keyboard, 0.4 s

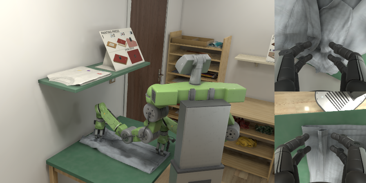R 235 1019 1656, 5 100 8, -53 10 -84, 51, tips 18 -34 146, 18 33 146, -18 33 146, -18 -33 146. L -233 997 1810, -5 97 23, -12 22 -97, 40, tips 18 28 146, 18 -28 146, -18 -28 146, -18 28 147. Base. Camera 1854, 2 33 94, 100 -5 0

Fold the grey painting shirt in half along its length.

R> k1 x1 L> d6 r25 s4 k3 e4 j4 x1
